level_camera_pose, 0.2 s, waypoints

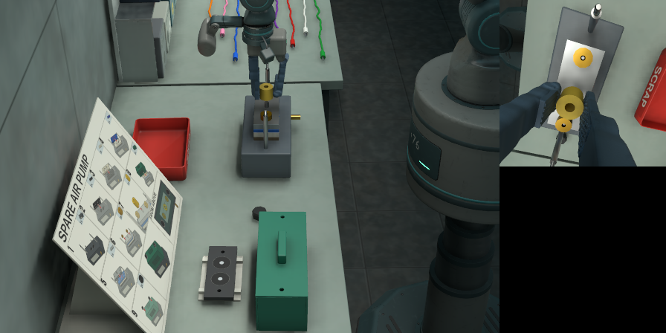R -2 987 1583, 0 100 0, -100 0 4, 29. Camera 1146, -1 60 80, 100 2 0
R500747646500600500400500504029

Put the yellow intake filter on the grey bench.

R499737639500600500400500503025
